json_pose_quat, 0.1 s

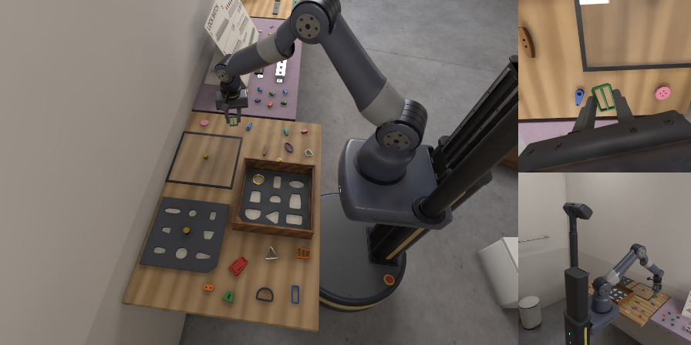R 564 -183 58, 0 0 -100, 97 24 0, 31. Base. Camera 382 596 871, 6 -56 -83, -99 -12 1
{"arm": {"position": [0.564, -0.183, 0.058], "rotation": [0.000, -0.617, -0.787, 0.001], "gripper": 0.031}, "base": [0.000, 0.000, 0.000]}

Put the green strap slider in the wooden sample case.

{"arm": {"position": [0.533, -0.139, 0.077], "rotation": [0.000, -0.554, -0.833, 0.001], "gripper": 0.025}}
